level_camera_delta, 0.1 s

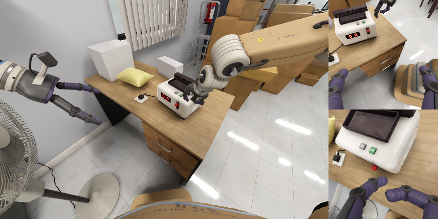R 122 367 423, -11 84 53, 88 33 -35, 0, tips 0 0 146, 0 12 108. L -214 233 250, 65 71 27, 39 -1 -92, 126, tips 0 75 146, 0 -74 147. Camera 576, 0 72 69, 100 0 0

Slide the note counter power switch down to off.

R465528518498522503500t500500500i500501500 L499500500500500500500
